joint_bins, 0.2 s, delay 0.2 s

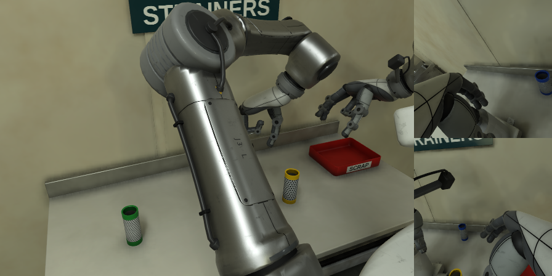R joints 58 95 -15 129 -85 71 -91, 454 -216 225, 17 58 -80, 96 -29 0, 83, tips 10 1 134, 25 100 136, 6 100 135, -11 43 71. L joints 132 31 -96 86 -77 99 -60, 527 -41 192, 0 1 -100, -68 -73 0, 50, tips 13 -19 134, 26 -83 135, 8 -87 137, -11 -44 71. Torso joints 503. Base. Camera -29 402 574, 77 -43 -47, -49 -87 -2

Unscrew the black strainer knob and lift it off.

128 128 128 128 128 128 128 204 128 128 128 128 128 128 128 128 128 128 128 128 129 134 129 138 129 128 132 118 128 128 128 128 128 128 127 132 127 128 128 128 128 128 128 128
